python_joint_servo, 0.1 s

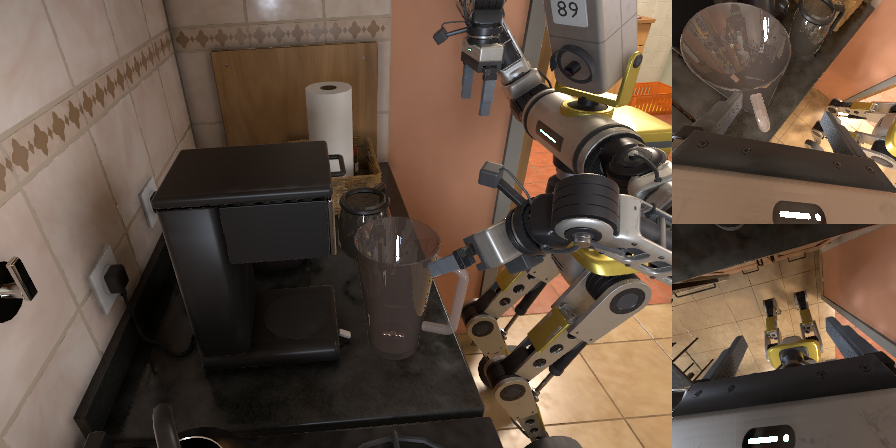R joints 148 19 -97 96 145 -96 77, 280 -23 304, 0 0 -100, 0 -100 0, 110. L joints 62 84 -33 91 124 -90 -47, 418 387 208, 34 -62 -71, -87 -48 0, 110. Torso joints 369. Camera 631 908 610, -3 -84 -54, -100 7 -4
right.servo_j([2.578, 0.326, -1.700, 1.684, 2.537, -1.678, 1.348])
right.gripper.move(0.110)
left.servo_j([1.074, 1.471, -0.577, 1.593, 2.156, -1.567, -0.812])
left.gripper.move(0.110)
torso.move(0.369)

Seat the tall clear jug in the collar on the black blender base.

left.servo_j([1.046, 1.536, -0.582, 1.637, 2.165, -1.489, -0.776])
